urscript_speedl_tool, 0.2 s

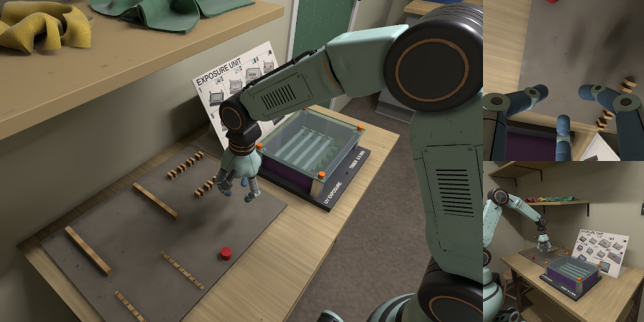R 5 580 545, -1 100 6, -63 -5 77, 43, tips 0 -30 146, 25 15 147, -25 15 146. Base. Camera 690, 1 66 75, 100 -2 0

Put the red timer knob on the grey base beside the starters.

speedl(in_tool([0.171, -0.142, 0.064, -0.05, -0.01, 0.58]), a=5)
rq_move(178)
set_thumb([0.000, 0.000, 0.000])
set_index([0.000, 0.000, 0.000])
set_middle([0.000, 0.000, 0.000])
set_base([0.000, 0.000, 0.00])
